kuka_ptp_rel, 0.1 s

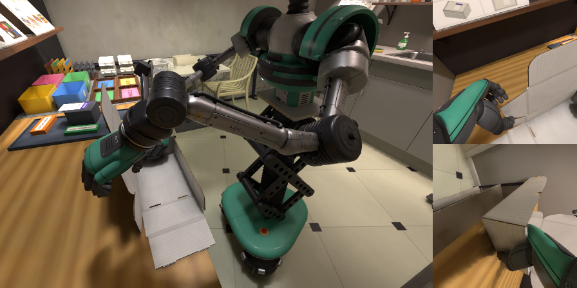R joints 58 23 -70 84 48 -45 -57, 586 24 844, 69 -9 -72, -11 97 -22, 3, tips 19 39 123, 23 58 124, 4 57 123, -13 54 121, -28 58 109. L joints 51 42 -18 80 61 -76 19, 625 308 1015, 0 -40 -92, -100 -4 2, 39, tips 15 -20 124, 21 -74 125, 4 -74 125, -13 -74 122, -27 -76 110. Torso joints 279. Base. Camera 543 658 1291, -27 -78 -57, -94 33 0

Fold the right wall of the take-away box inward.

R: PTP_REL {A1 0.03, A2 0.10, A3 0.03, A4 0.04, A5 0.12, A6 -0.01, A7 -0.09}
R: GRIP(0.0)
L: PTP_REL {A1 1.72, A2 0.21, A3 0.06, A4 -0.85, A5 -0.04, A6 -1.40, A7 0.44}
L: GRIP(45.6)
L: SET_thumb({thumb_x 0.0, thumb_y 1.2, thumb_z 0.0})
L: SET_index({index_x 0.0, index_y -1.3, index_z 0.0})
L: SET_middle({middle_x 0.0, middle_y -1.3, middle_z 0.0})
L: SET_ring({ring_x 0.0, ring_y -1.3, ring_z 0.0})
L: SET_little({little_x -0.1, little_y -1.6, little_z 0.0})
